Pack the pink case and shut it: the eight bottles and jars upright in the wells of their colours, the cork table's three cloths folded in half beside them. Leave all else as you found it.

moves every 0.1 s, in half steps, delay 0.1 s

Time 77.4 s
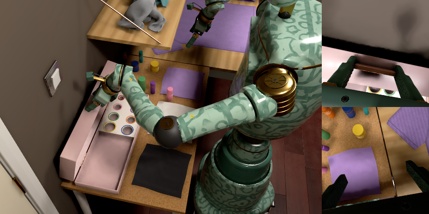C550 R536731554459591509522500598110e612663593 L435725446438577514521499598070e507676376

hold
L499498498499500498500
L496498499
L492498500497500497500
L490498501
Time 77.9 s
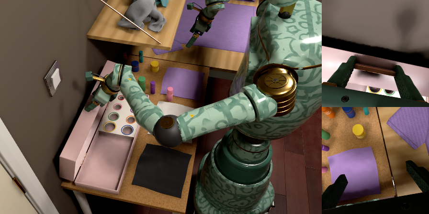C550 R536730554459591509522500598110e612663593 L434725446440579514521499598070e506676378

L490498501497500499500
L490498501
L488498502
L488500502498500501500
L488500502
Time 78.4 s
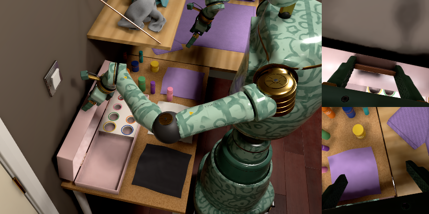C550 R536730553459591509522500598110e612663593 L431725447441580514522499598070e506675380

L487500500497498499500
L487500500
L488500502
L488500502498498501500
L488500502
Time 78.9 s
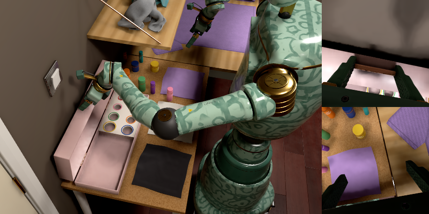C550 R536730554459591509522500598110e612663593 L428725447443581514522499598070e505675383

L487500500497498499500
L489502499
L487502500
L488502502
L488504502497500499500
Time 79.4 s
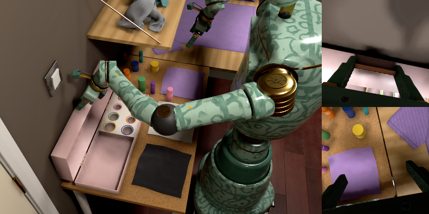C550 R536730554459591509522500598110e612663593 L425725448444582513522499598070e505675386

L488502502
L489502499
L489502499496498501500
L487502500
L502498499500500500500
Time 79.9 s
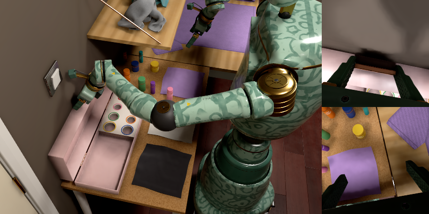C550 R536730553459591509522500598110e612663593 L422726448446583513522499598070e504675391

L505498496
L503498497498500501500
hold
hold
hold
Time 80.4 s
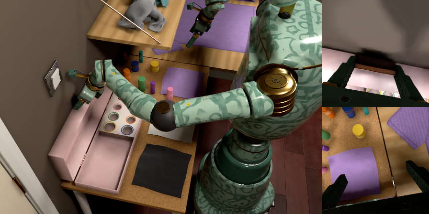C550 R536730554459591509522500598110e612663593 L423726448445583513522499598070e504675390

hold
hold
hold
hold
hold
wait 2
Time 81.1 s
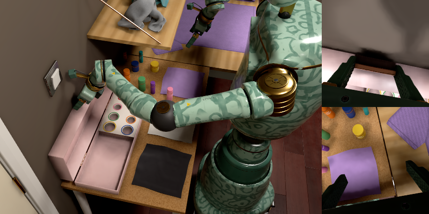C550 R536731554459591509522500598110e612663593 L423726448445583513521499598070e504675390

hold
hold
hold
hold
hold
